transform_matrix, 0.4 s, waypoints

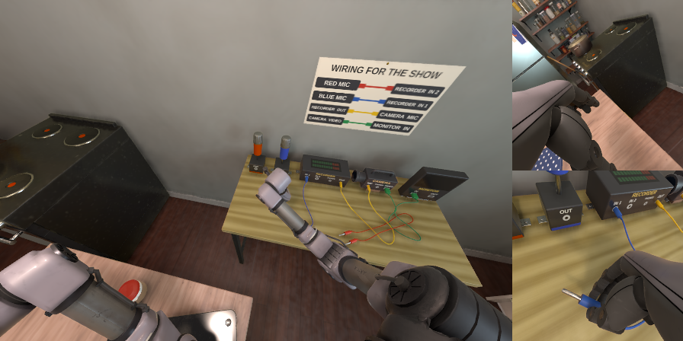R 468 -421 80, 33 30 -90, -29 -87 -40, 8, tips 15 35 124, 22 59 125, 5 59 124, -12 43 56, -28 40 50. L 586 205 310, 9 -4 -100, -93 -36 -7, 96, tips 15 12 123, 26 -105 124, 5 -106 125, -16 -106 122, -40 -102 103. Base. Head -46 49. Camera 215 -56 780, 46 -47 -75, -72 -70 0
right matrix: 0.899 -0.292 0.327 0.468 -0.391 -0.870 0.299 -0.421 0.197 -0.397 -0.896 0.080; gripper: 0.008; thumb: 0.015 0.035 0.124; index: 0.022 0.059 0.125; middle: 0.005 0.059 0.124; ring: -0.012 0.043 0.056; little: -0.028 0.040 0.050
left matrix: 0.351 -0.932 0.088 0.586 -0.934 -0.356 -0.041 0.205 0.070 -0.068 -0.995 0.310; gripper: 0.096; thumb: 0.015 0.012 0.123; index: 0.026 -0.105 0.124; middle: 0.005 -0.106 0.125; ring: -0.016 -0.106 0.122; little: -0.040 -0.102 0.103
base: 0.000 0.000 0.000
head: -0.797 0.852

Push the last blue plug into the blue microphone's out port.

right matrix: 0.779 -0.401 0.482 0.478 -0.599 -0.702 0.385 -0.463 0.184 -0.589 -0.787 0.083; gripper: 0.000; thumb: 0.019 0.061 0.113; index: 0.021 0.045 0.120; middle: 0.005 0.047 0.119; little: -0.027 0.039 0.051
left matrix: 0.352 -0.932 0.088 0.586 -0.934 -0.356 -0.041 0.204 0.069 -0.068 -0.995 0.310
